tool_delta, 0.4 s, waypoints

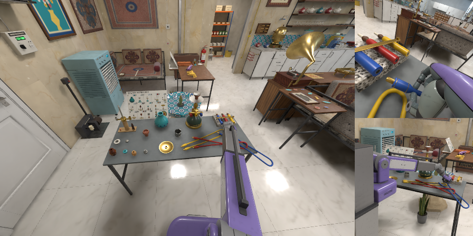R 473 823 762, -10 95 31, 95 0 31, 0, tips 17 36 104, 19 58 104, 7 32 70, -8 28 64, -17 31 56. Base. Camera 858, 0 65 76, 100 0 0

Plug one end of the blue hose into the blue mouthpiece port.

R505502504500500500501t503522485i505479483m500500500r500500499l500500501 B500500500
